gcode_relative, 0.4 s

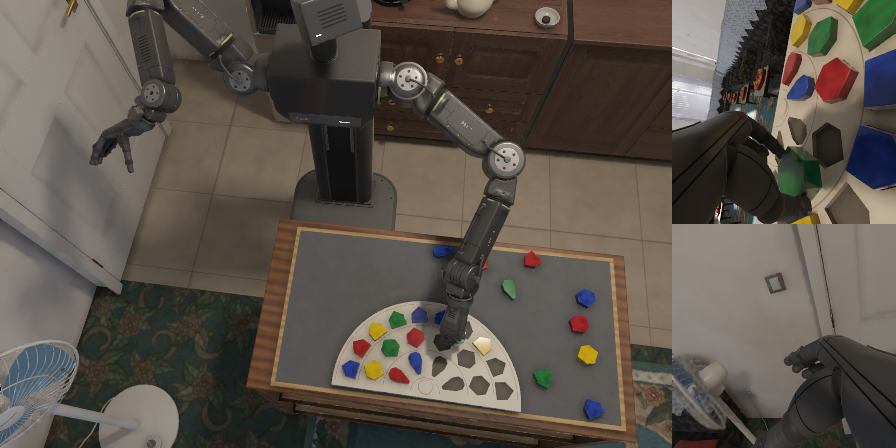R 395 -458 468, 84 -10 -53, -15 -99 -6, 81, tips 13 -10 103, 18 89 104, 3 90 105, -11 90 102, -24 88 86. L 611 405 83, 22 39 -90, -87 49 0, 28, tips 13 -11 104, 12 -64 105, 5 -38 53, -8 -35 47, -18 -35 43. Base. Camera 976 200 1570, -40 -10 -91, -13 99 -5

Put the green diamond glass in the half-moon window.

T1 G91 G1 X0.3 Y0.1 Z-0.1
T2 G91 G1 X32.7 Y23.1 Z-25.2 A0.0 B0.3 C13.2 S12.2
